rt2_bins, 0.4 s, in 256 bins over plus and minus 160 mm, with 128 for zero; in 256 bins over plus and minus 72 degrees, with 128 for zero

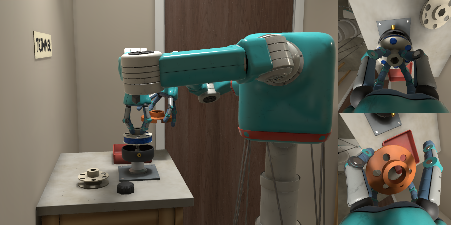R 430 -29 148, 31 34 -89, 74 -68 0, 102, tips 0 -59 123, 76 0 122, 0 56 123, -75 0 122. L 430 166 141, -1 0 -100, 43 90 0, 24, tips 0 20 122, 21 0 122, 0 -18 123, -19 0 122. Base. Camera 19 1260 388, 27 -95 -16, -96 -27 0

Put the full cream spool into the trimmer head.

0 128 128 128 128 128 128 78 128 128 128 127 128 128 128 127 129 128 128 128 128 128 121 128 128 128 237 128 128 128 128 128 128 128 128 128 128 128 129 128 128 128
